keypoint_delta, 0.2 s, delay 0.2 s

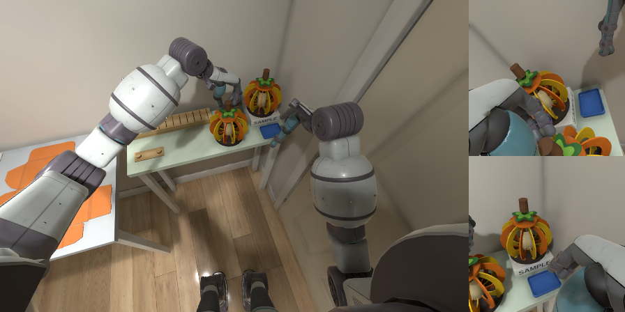R 164 547 435, -47 88 9, 41 12 91, 119, tips 21 -14 152, 30 130 154, 6 130 155. L -27 549 572, 0 100 -1, -78 -1 -63, 31, tips 22 -32 153, 34 -84 155, 9 -84 154. Base. Camera 759, 0 86 51, 100 0 0

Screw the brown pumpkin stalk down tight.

R500501500 L501501499537500479466499525t500500500i500500500m500500500 B500500500
